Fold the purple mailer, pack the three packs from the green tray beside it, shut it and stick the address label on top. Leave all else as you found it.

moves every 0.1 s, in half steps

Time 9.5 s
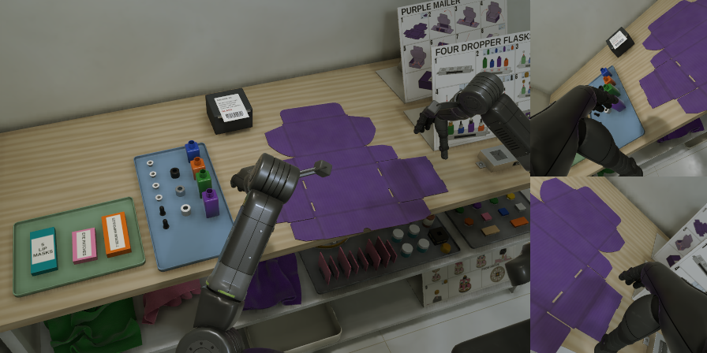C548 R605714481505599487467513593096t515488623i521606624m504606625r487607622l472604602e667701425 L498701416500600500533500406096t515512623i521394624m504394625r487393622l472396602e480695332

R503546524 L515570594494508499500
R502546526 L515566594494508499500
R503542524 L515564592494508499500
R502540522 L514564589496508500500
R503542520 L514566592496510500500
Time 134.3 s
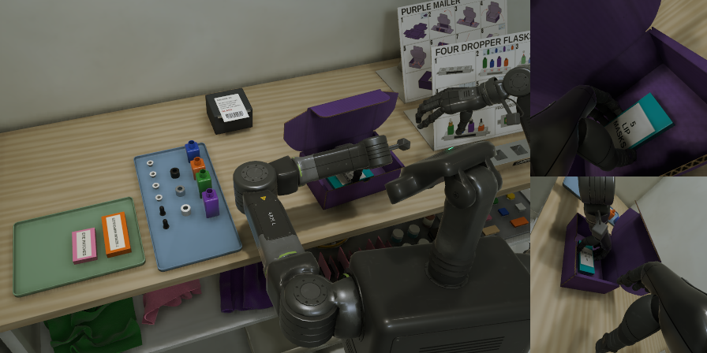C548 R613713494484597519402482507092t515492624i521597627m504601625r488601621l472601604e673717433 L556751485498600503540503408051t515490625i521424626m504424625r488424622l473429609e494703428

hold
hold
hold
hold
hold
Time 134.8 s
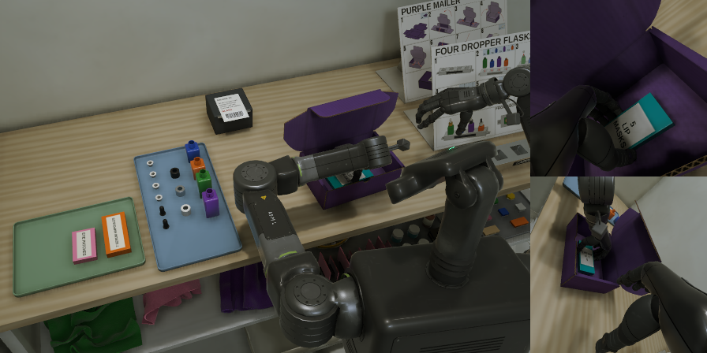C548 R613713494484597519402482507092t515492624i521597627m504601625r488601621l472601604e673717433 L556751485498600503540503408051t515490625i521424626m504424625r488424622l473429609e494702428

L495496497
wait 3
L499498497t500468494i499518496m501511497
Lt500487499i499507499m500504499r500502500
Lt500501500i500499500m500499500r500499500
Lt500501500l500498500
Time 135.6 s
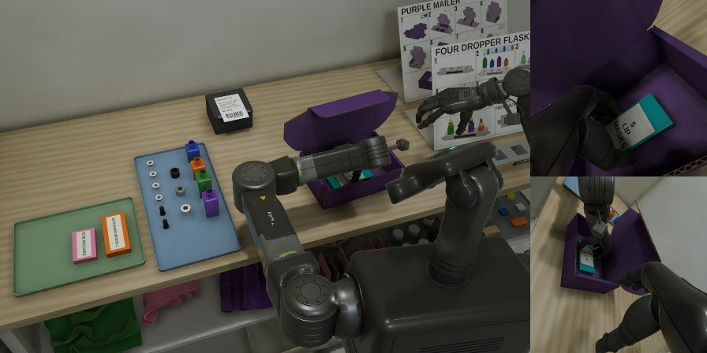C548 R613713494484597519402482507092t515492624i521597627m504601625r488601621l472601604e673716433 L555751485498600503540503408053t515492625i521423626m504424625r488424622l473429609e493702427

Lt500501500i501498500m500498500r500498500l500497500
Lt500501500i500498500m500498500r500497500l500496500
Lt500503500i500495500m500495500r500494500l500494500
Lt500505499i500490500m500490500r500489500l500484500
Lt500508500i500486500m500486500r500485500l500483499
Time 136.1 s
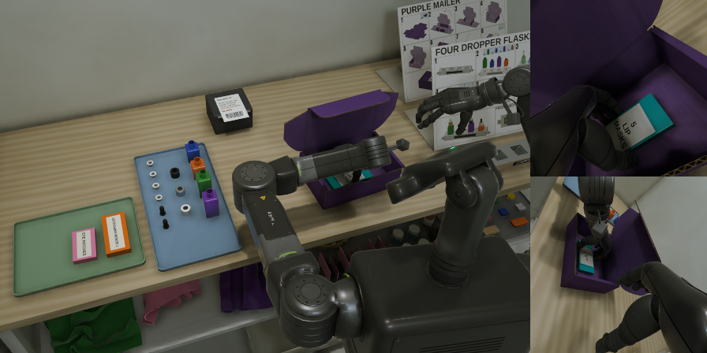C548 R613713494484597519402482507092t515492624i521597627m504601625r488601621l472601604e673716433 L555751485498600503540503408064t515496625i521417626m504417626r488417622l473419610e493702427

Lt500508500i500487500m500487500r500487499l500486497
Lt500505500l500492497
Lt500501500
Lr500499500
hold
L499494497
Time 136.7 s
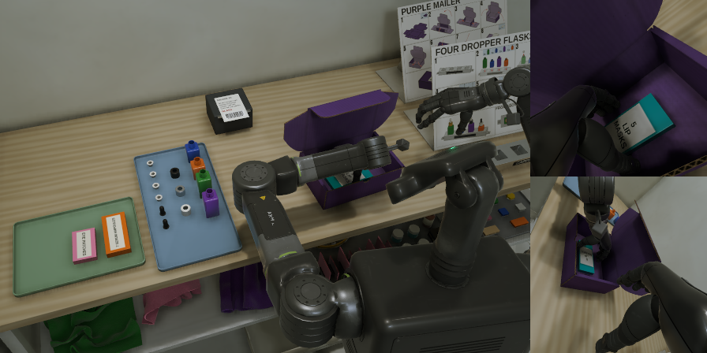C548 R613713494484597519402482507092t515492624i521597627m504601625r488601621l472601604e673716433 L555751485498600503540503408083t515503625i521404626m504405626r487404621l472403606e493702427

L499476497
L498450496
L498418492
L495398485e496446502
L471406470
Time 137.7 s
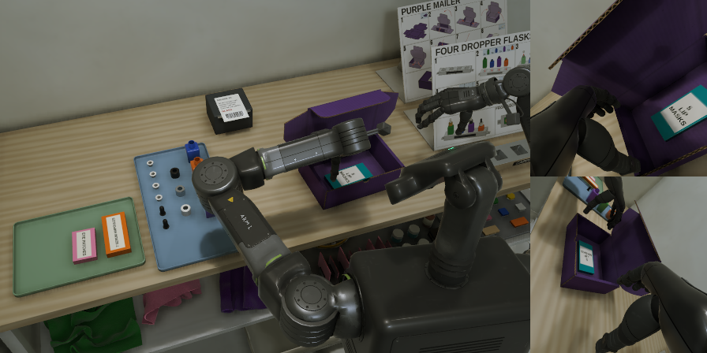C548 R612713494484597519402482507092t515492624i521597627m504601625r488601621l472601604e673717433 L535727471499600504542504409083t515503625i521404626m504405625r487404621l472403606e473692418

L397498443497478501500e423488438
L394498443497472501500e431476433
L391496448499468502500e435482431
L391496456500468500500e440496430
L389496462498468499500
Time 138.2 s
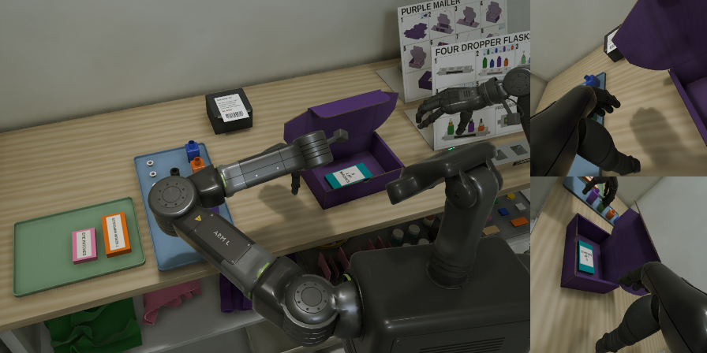C548 R613713494484597519402482507092t515492624i521597627m504601625r488601621l472601604e673717433 L510726459498600503560504420083t515503625i521404626m504405625r487404621l472403606e454689400

L387492465498468499500
L386492467499468502500
L389492466499468502500
L386492467499468502500e467500428
L388492468500468500500e469496424
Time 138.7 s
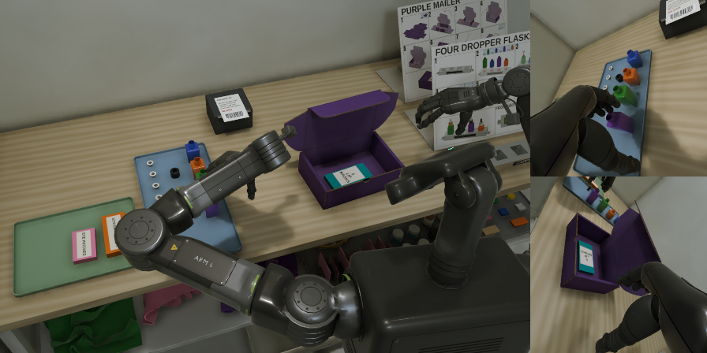C548 R612713494484597519402482507092t515492624i521597627m504601625r488601621l472601604e673717433 L478725450497600502582503442083t515503625i521404626m504405625r487404621l472403606e443690381

L389492466500470500500
L389492466502468501500
L387492465501468503500
L389492466499468502500
L391492467499468502500
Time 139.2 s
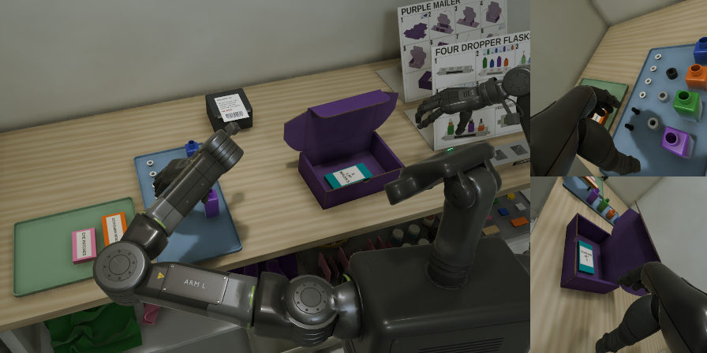C548 R612713494484597519402482507092t515492624i521597627m504601625r488601621l472601604e673717433 L449724441497600501594503467083t515503625i521404626m504405625r487404621l472403606e438691364

L388492468500468500500
L388490468502468501500
L389490466502468501500
L391492467499470502500
L391492467499470502500
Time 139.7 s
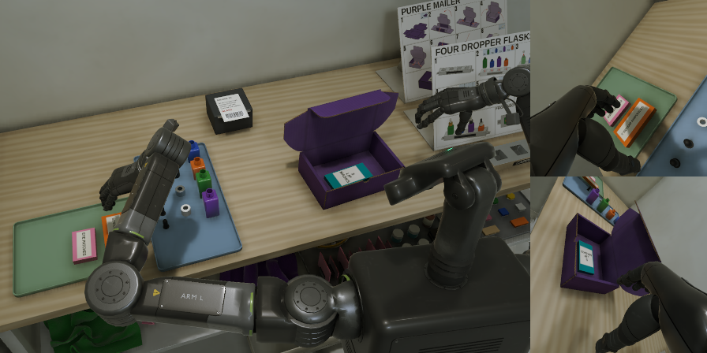C548 R612713494484597519402483507092t515492624i521597627m504601625r488601621l472601604e673717433 L420722433497600500600503495083t515503625i521404626m504405625r487404621l472403606e437692355

L389492466501468503500
L391494467501468503500e499494502
L399512470499468502500e500494507
L411536473502470501500
L445570482501478503500
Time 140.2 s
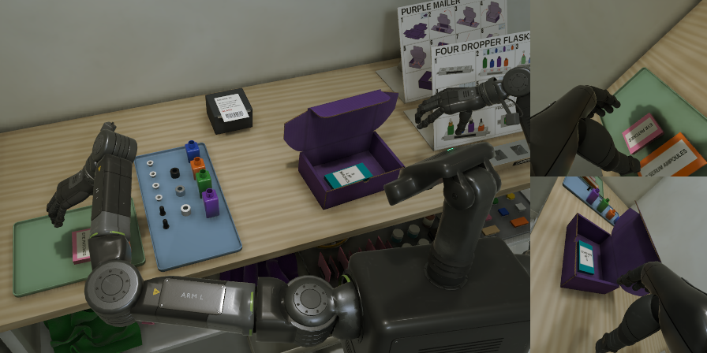C548 R612713494484597519402483507092t515492624i521597627m504601625r488601621l472601604e673717434 L395724426498600499598503520083t515503625i521404626m504405625r487404621l472403606e437691355

L475592491501488503500
L497570498
L503528499
hold
L504496498500500500500
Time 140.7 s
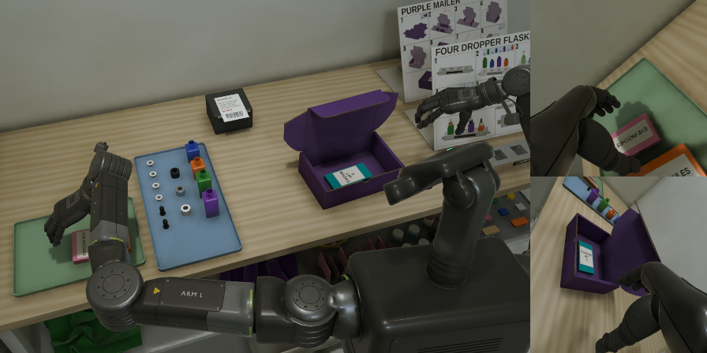C548 R612713494484597519402483507092t515492624i521597627m504601625r488601621l472601604e673717434 L389739425497600499596503528083t515503625i521404626m504404625r487404621l472403606e437694355

hold
L497510498t500496500i500504500m500505500r500505500l500504502
L489536495
L487556494t500496500i500504500r500505500
L493556496t500496500i500504500m500505500r500505500l500504501
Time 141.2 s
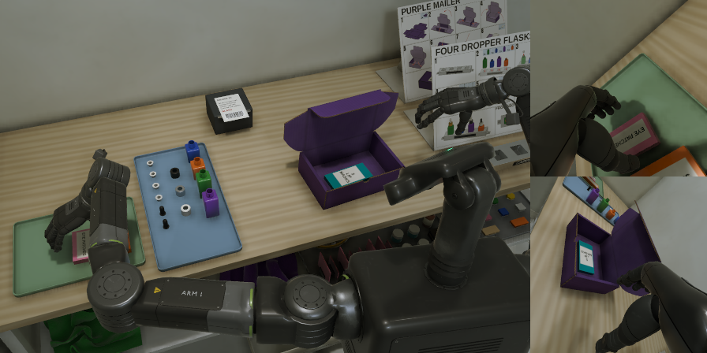C548 R612713494484597519402483507092t515492624i521597627m504601625r488601621l472601604e673717434 L387746424497600499596503528075t515499625i521408626m504409625r488408621l472407608e437695355

L498538499t500496500i500504500m500505500r500505500
L503518499t499496500i500504500m500505500r500505500l500505501
Lt500496500i500504500m500505500r500505500l500507501
Lt500496500i500504500m500505500r500505500
Lt500496500i500504500m500505500r500505500l500505500
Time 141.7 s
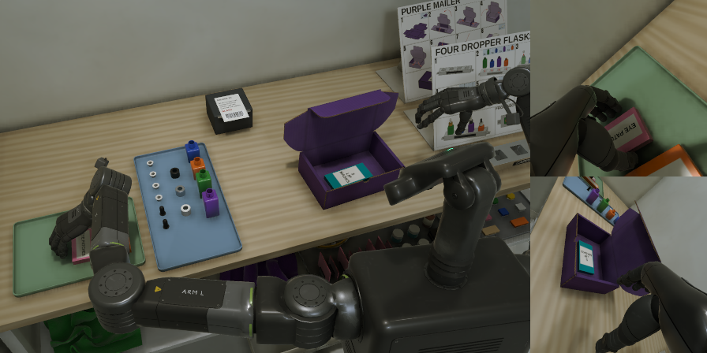C548 R612713494484597519402483507092t515492624i521597627m504601625r488601621l472601604e673717434 L387751424497600499596503528064t515494625i521414626m504417626r488416621l473416609e437696356

Lt500496500i500504500m500505500r500505500l500504500
Lt500496500i500504500m500505500r500505500l500504500
Lt500495500i500505500m500505500r500505500l500504500
Lt500495500i500505500m500506500r500505500l500504500
Lt500495500i500505500m500506500r500505500l500504500
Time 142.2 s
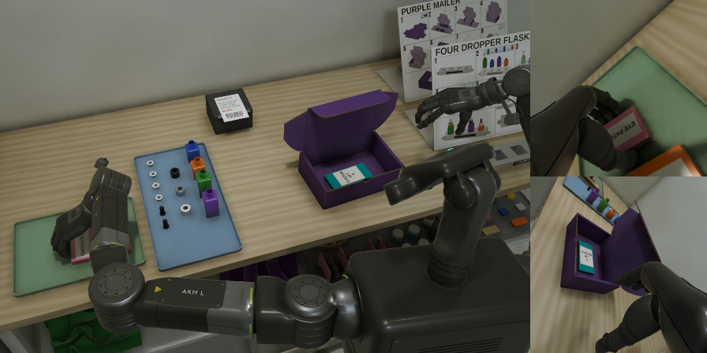C548 R612713494484597519402483507092t515492624i521597627m504601625r488601621l472601604e673717434 L387751424497600499596503528055t515491624i521420626m504423626r488423621l473422609e437696356

Lt499500500i500505500m500500499r500505500l500504500
Li500506500m500499499r500499500l500504500
L501496498t500499500i500506500l500504500
Lt500486499i500506499m500504499r500502500
L503486499t502470496i499512497m500509499
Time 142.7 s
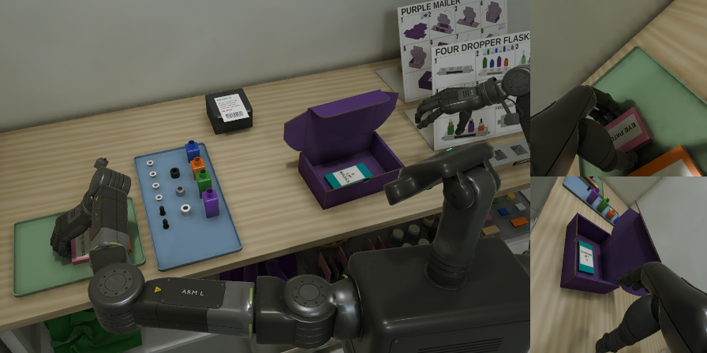C548 R612713494484597519402483507092t515492624i521597627m504601625r488601621l472601604e672717434 L387751424497600499596503528052t515492624i521426626m504424625r488425622l473428609e437696356

L503472499t503457490i499519494m500512497r500505499
L503452499t503460490i499520494r500506499
L501434498t502460489i500523494m501514496l500503500
L501438498
L501462498500498500500r501506499
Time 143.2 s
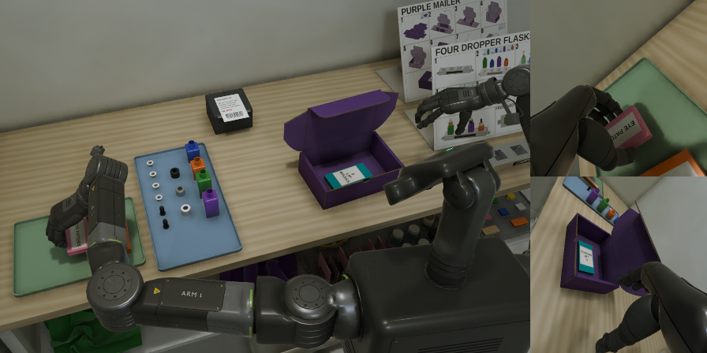C548 R612713494484597519402483507092t515492624i521597627m504601625r488601621l472601604e673717434 L387740424497600499596503528048t516488624i521425625m504426625r487426622l473431609e437694355

hold
L503496499
hold
L504492498500502500500
L503456499500512500500
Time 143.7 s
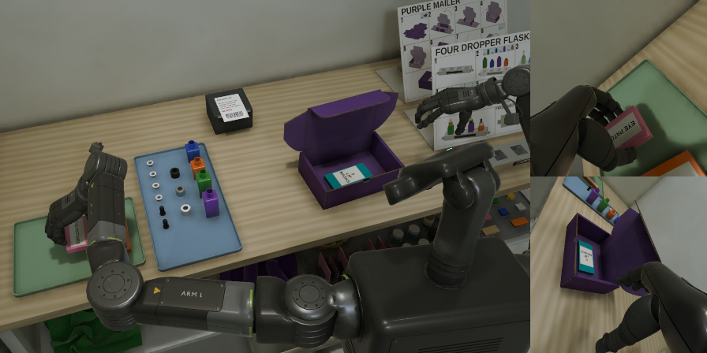C548 R612713494484597519402483507092t515492624i521597627m504601625r488601621l472601604e673717434 L387738424497600499596503528048t516489624i522426625m504426625r488426622l473431609e437694355

L506414501500524500500
L529402506502530501500
L560420514500532500500
L588454522500532500500
L602484528500532500500
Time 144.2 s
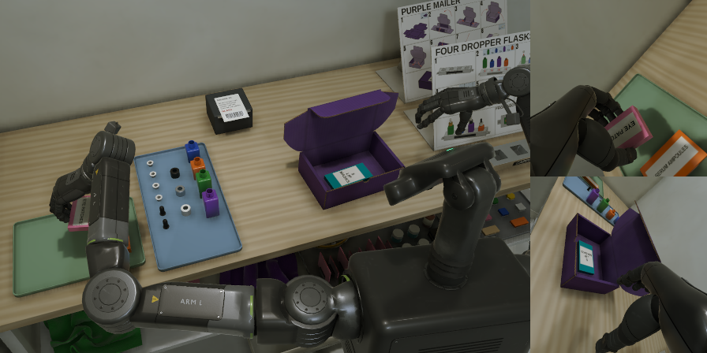C548 R612713494484597519402483507092t515492624i521597627m504601625r488601621l472601604e673717434 L395721426497600500600503506048t516489624i522426625m504426625r488426622l473431609e437692352

L610500528500532500500
L611504529500532500500
L611504529500532500500
L613504530499532497500e499494516
L613502530499532497500
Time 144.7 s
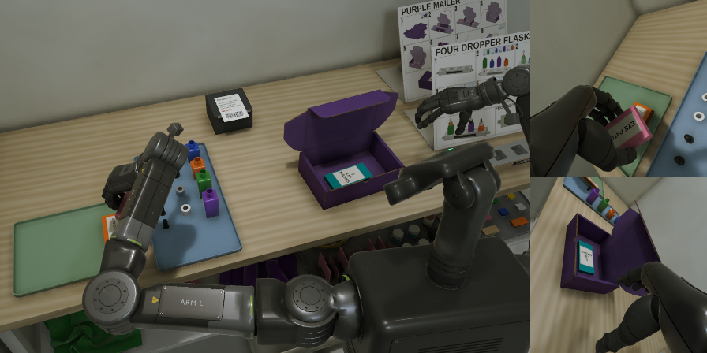C548 R612713494484597519402483507092t515492624i521597627m504601625r488601621l472601604e673717433 L423721434496600501597504478048t516489624i522426625m504426625r488426622l473431609e437692352

L611502529501532498500
L611504529500532500500
L611504529498532499500
L611502529498532499500t500460489e506492551
L610502531501532498500
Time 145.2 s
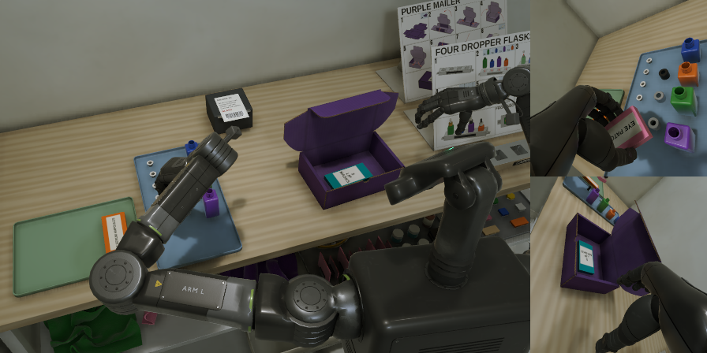C548 R612713494484597519402483507092t515492624i521597627m504601625r488601621l472601604e672717433 L451723442496600501587504451048t516489624i522426625m504426625r488426622l473431609e438691362

L609502530501532498500
L611504529501532498500
L610502528500532500500
L610502528500532500500
L609502530500532500500e529494575
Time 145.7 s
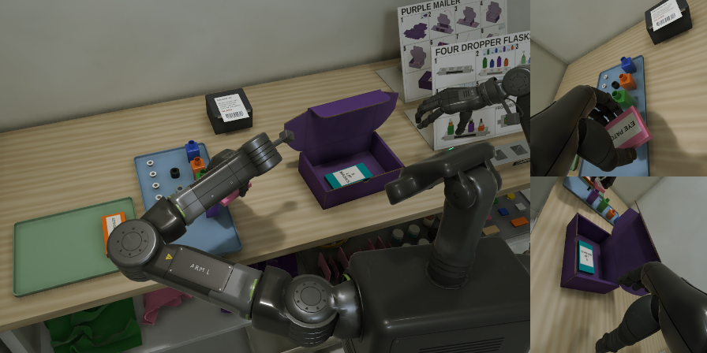C548 R612713494484597519402483507092t515492624i521597627m504601625r488601621l472601604e673717433 L482724451497600502568504427048t516489624i522426625m504426625r488426622l473431609e442691379

L611504529501532498500e533490572
L609502530501532498500
L610502528500532500500
L609504533500528500500
L607502536501522498500
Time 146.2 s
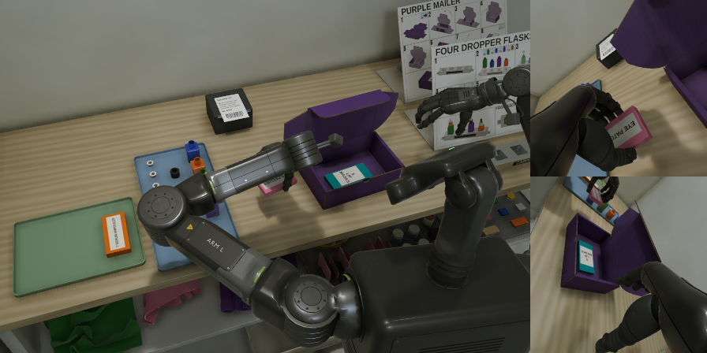C548 R612713494484597519402483507092t515492624i521597627m504601625r488601621l472601604e673716433 L508725458497600503547504412048t516489624i522426625m504426625r488426622l473431609e453690399

L604500541501512498500e568496580
L604498546e581490581
L600496548e587490576
L601496549e594492568
L600500548e595496559
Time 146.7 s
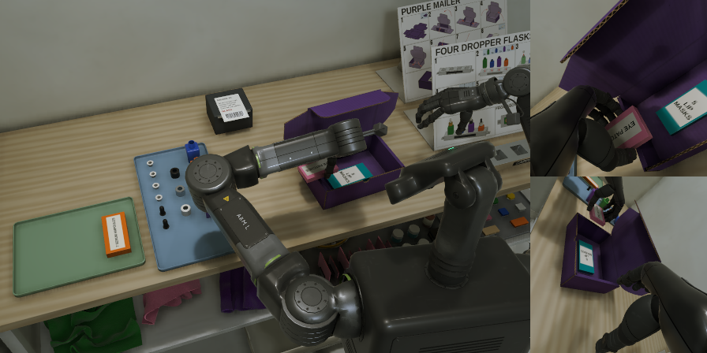C548 R613713494484597519402483507092t515492624i521597627m504601625r488601621l472601604e673717433 L537726471498600503540503409048t516489624i522426625m504426625r488426622l473431609e474688419

L600502548e598498551
L590522549e590510542
L574548548e577524531
L546576543e551540520
L523592535e531550510
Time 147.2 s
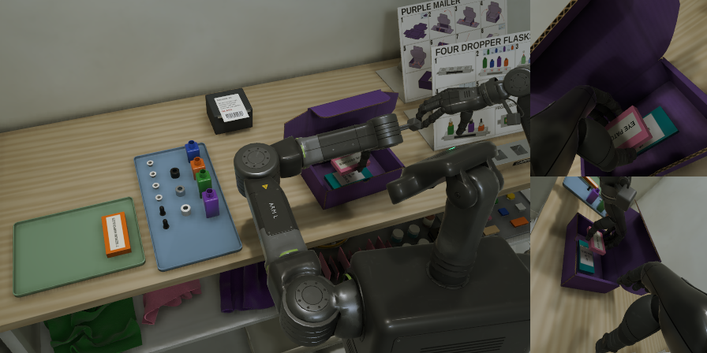C548 R613713494484597519402482507092t515492624i521597627m504601625r488601621l472601604e673717433 L558732483498600503540503408048t516489624i522426625m504426625r488426622l473431609e496691429

L504580519
L497552505
L497526498
hold
hold
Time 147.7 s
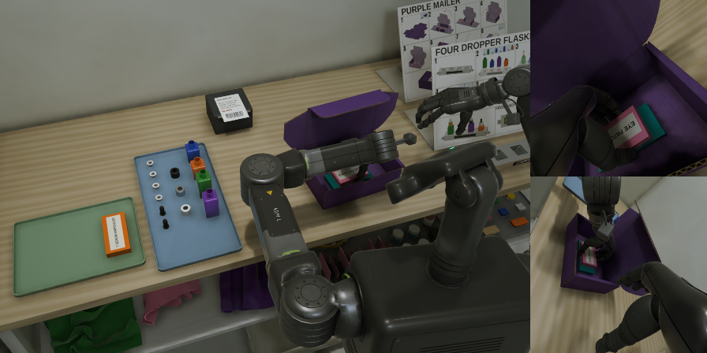C548 R613713494484597519402482507092t515492624i521597627m504601625r488601621l472601604e673717433 L559747487498600503540504409048t516489624i522426625m504426625r488426622l473431609e497698429

Lt500468493i499518496m500511497r500505499
Lt500487499i499507499m500504499r500502500
Lt500501500i500499500m500499500r500499500
Lt500501500l500498500
Lt500501500i501498500m500498500r500498500l500497500
Lt500501500i500498500m500498500r500497500l500496500
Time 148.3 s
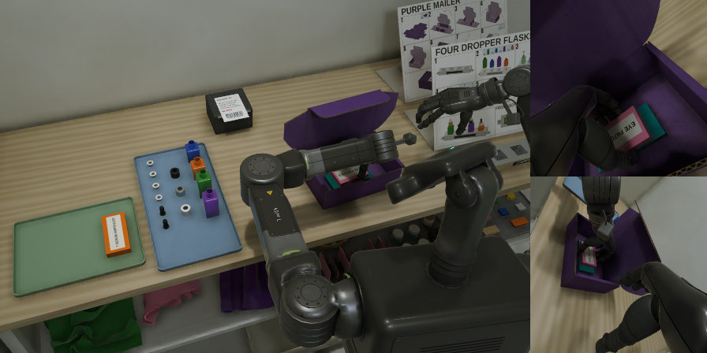C548 R613713494484597519402482507092t515492624i521597627m504601625r488601621l472601604e673717433 L559747487498600503540504409054t516492624i522423625m504424625r488424622l473429609e497698429

Lt500503500i500495500m500495500r500494500l500494500
Lt499505500i500490500m500490500r500489500l500484500
Lt499508500i500486500m500486500r500485500l500479498
Lt499511500i499484500m500483500r500483500l500479495
Lt500508500l500488496
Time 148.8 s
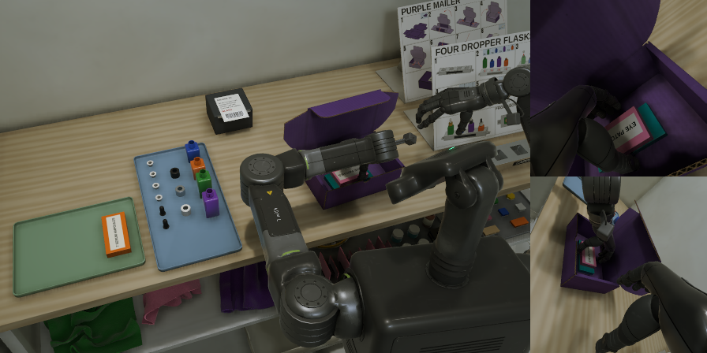C548 R613713494484597519402482507092t515492624i521597627m504601625r488601621l472601604e673717433 L559747487498600503540504409082t515503625i521406626m504406625r488405622l473405607e497698429

hold
hold
Lt500499500i500499500
L499496497
L499476497
L498450496
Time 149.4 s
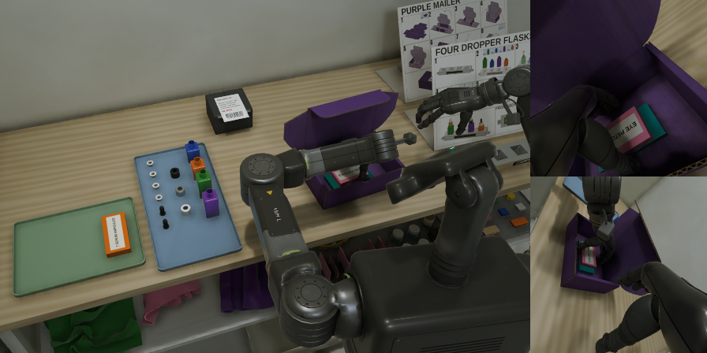C548 R613713494484597519402482507092t515492624i521597627m504601625r488601621l472601604e673717433 L559746487498600503540504409087t515504625i521402626m504402625r488402622l472402605e497698429

L495420490
L485404479e486448496
L457420464e457456485
L426450452e425476472
L406480444e407494461
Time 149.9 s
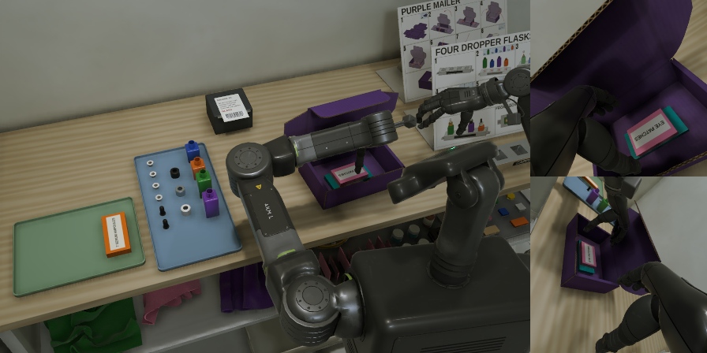C548 R613713494484597519402482507092t515492624i521597627m504601625r488601621l472601604e673717433 L551728480498600504540504409087t515504625i521402626m504402625r488402622l472402605e488688426

L401492443
L399498442497490501500
L399500442497480501500e420502448
L400498445500472500500e431480445
L397498445500468500500e435462438
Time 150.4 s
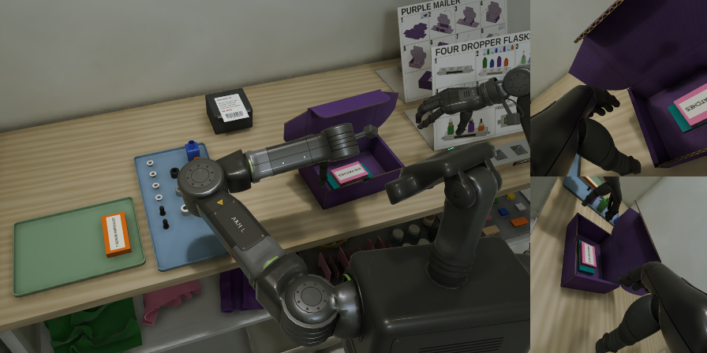C548 R613713494484597519402482507092t515492624i521597627m504601625r488601621l472601604e673717433 L526727466498600504551504414087t515504625i521402626m504402625r488402622l472402605e466687413

L394496451499464502500e440462437
L393496457497464501500e445480437
L390494465498464499500
L390492469500466500500
L389490471499466502500
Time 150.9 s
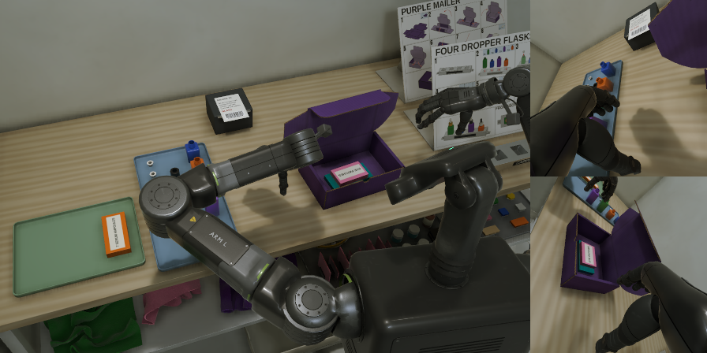C548 R613713494484597519402482507092t515492624i521597627m504601625r488601621l472601604e673717433 L498726456498600503575503434087t515504625i521402626m504402625r488402622l472402605e451684396

L391490470499466502500
L393492471499466502500e465502436
L392492473500466500500
L390490472500464500500
L390492472499464502500
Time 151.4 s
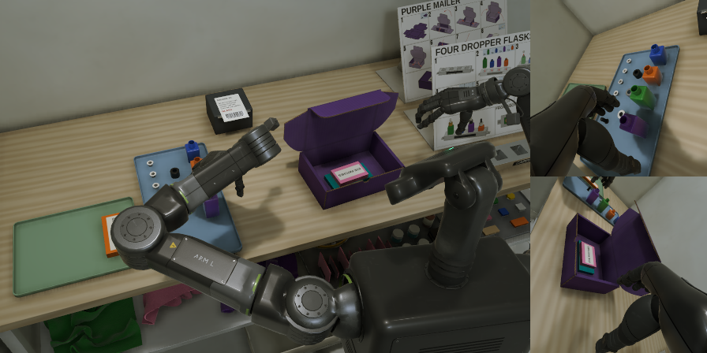C548 R612713494484597519402482507092t515492624i521597627m504601625r488601621l472601604e673717433 L470724449497600501591503460087t515504625i521402626m504402625r488402622l472402605e443685379

L389492471499466502500
L393492471500466500500
L391490470502466501500
L391490470501464503500e492500464
L391490470499466502500e495496471
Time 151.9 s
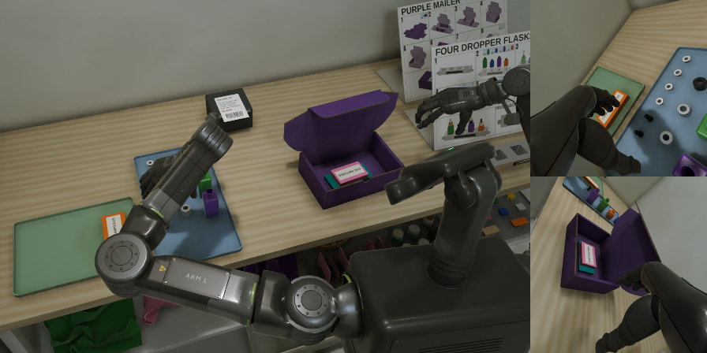C548 R612713494484597519402482507092t515492624i521597627m504601625r488601621l472601604e673717433 L444723443497600500599503486087t515504625i521402626m504402625r488402622l472402605e439687366

L392490473500466500500
L391492470502466501500
L393494471501466503500
L403514475499466502500
L415538478499466502500
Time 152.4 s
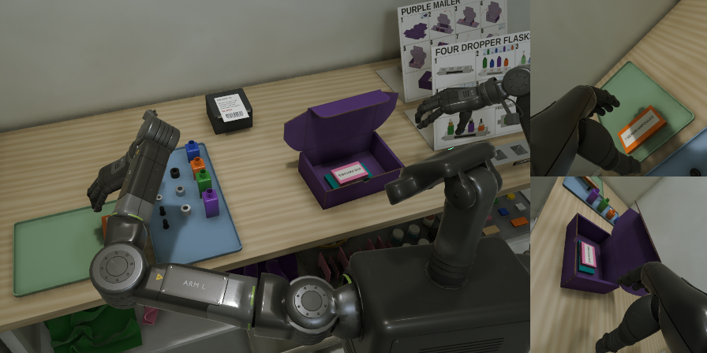C548 R612713494484597519402483507092t515492624i521597627m504601625r488601621l472601604e673716433 L413722435497600499598503520087t515504625i521402626m504402625r488402622l472402605e438688362

L446572485501476503500
L476592492501486503500
L497568498
L503526499502498501500
hold
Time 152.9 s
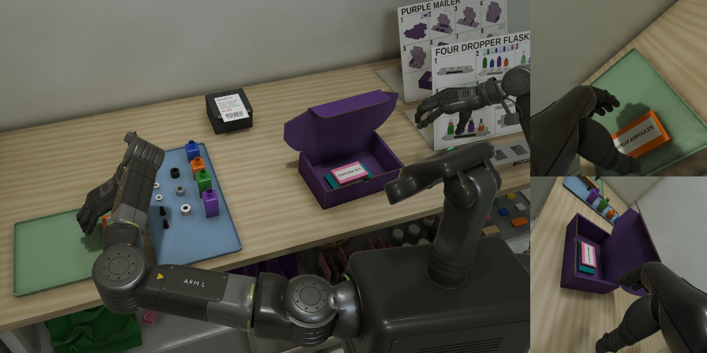C548 R612713494484597519402483507092t515492624i521597627m504601625r488601621l472601604e673716433 L406739433497600498595504532087t515504625i521402626m504402625r488402622l472402605e438692363

hold
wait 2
L503498499
L506496501
hold
hold
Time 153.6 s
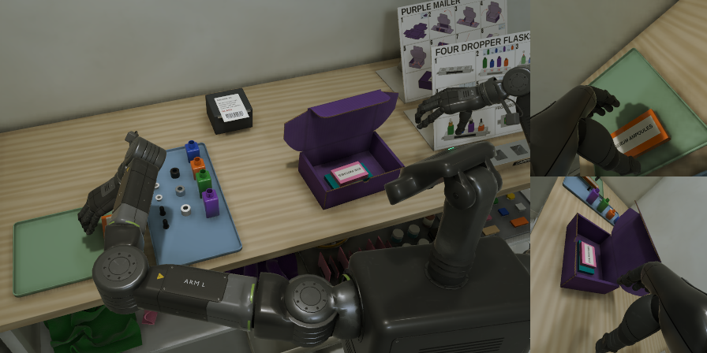C548 R612713494484597519402483507092t515492624i521597627m504601625r488601621l472601604e673716433 L406738433497600499595504532087t515504625i521402626m504402625r488402622l472402605e438692363

hold
L500526496t500498500i500501500m500502500r500501500l500502501
L498554496t500496500i500504500m500505500r500504500l500504502e499504497
L498564496t500496500i500504500m500505500l500504502
L500546500500500500500t500496500i500504500m500505500r500504500l500504502
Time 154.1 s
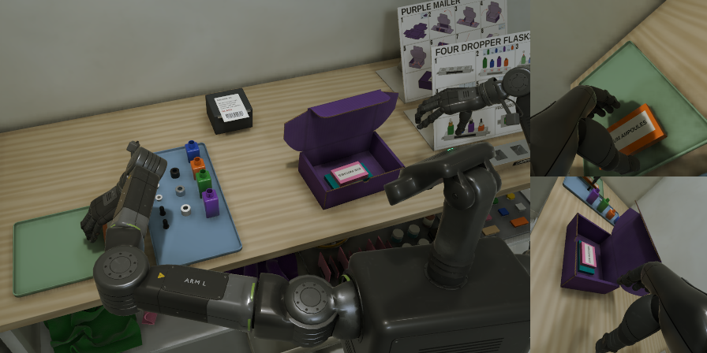C548 R612713494484597519402483507092t515492624i521597627m504601625r488601621l472601604e673717434 L406747433497600499595504532080t515500625i521405626m504406625r488405622l472405607e438693363

L504526498t500496500i500504500m500505500r500504500l500504502
Lt499496500i500504500m500505500l500504502
Lt499496500i500504500m500505500r500504500l500504501
Lt499496500i500504500m500505500r500504500l500505501
Lt500496500i500504500m500505500r500504500l500505500
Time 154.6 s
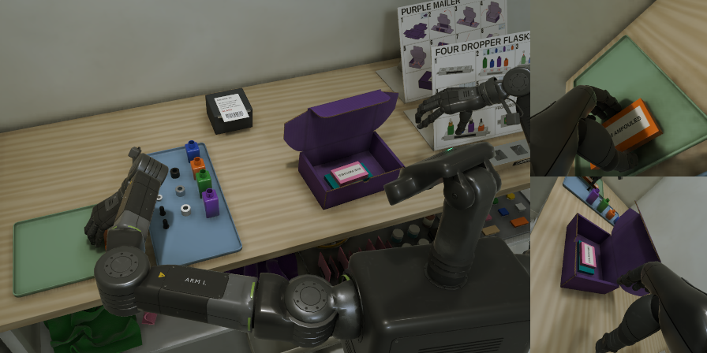C548 R612713494484597519402483507092t515492624i521597627m504601625r488601621l472601604e673717433 L406751433497600499595503532069t515496625i521411626m504413625r488410622l473411609e438694363

Lt500496500i500504500m500505500r500504500l500505500
Lt500496500i500504500m500505500r500504500l500504500
Lt500496500i500504500m500505500r500504500l500505500
Lt500496500i500504500m500505500r500505500l500505500
Lt500496500i500505500m500505500r500505500l500504500
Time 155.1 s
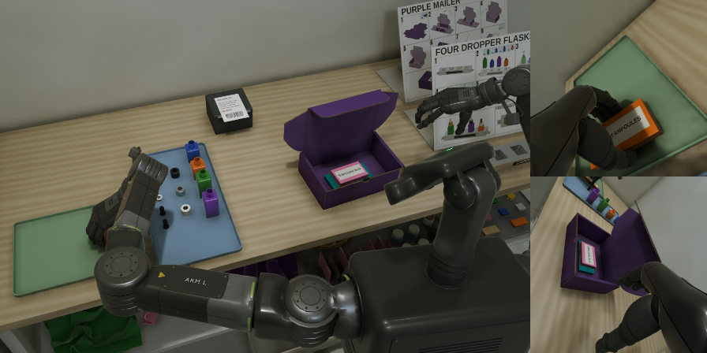C548 R612713494484597519402483507092t515492624i521597627m504601625r488601621l472601604e673717433 L406751433497600499595503532058t515491624i521418626m504420625r488417622l473420609e438694363

Lt500501500i500505500m500499500r500505500l500504500
Li500505500m500499500r500505500l500504500
L501496498t500499500i500501500m500501500r500506500l500502500
L501492498t501484499i500506499m500505499
L503478499t502468495i500513498m500509498r500504499
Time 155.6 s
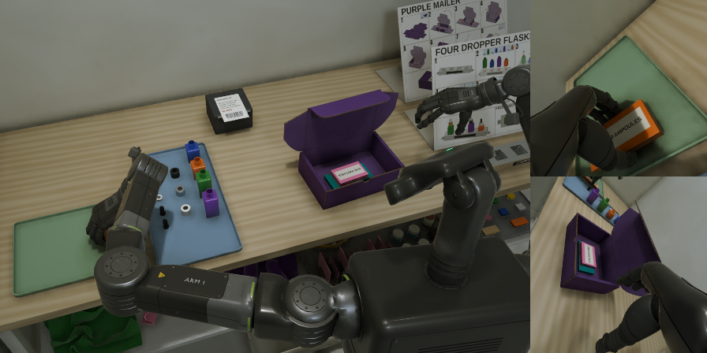C548 R612713494484597519402483507092t515492624i521597627m504601625r488601621l472601604e673717434 L406751433497600499595503532055t515492625i521422626m504422625r488423622l473425609e438694363

L503462499t503459490i500520495m500511497r500507498
L503442499t502461491
L501432498t502460490i500523495m500514497l500503500
L501450498
L501478498t501460489m500513497
